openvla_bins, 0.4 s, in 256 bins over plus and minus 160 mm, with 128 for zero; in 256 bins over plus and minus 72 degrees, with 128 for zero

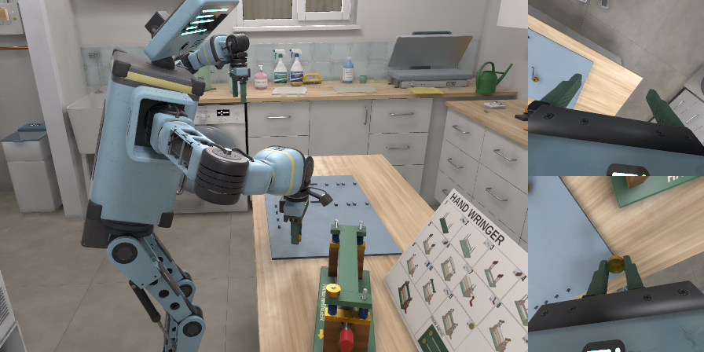R 90 169 1171, 2 92 39, -28 38 -88, 26. L -100 -321 1705, 1 92 39, -32 -36 88, 110. Base. Camera 689, -1 -92 -38

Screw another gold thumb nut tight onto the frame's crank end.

146 104 53 128 74 104 0 128 128 128 128 128 128 255 128 128 128
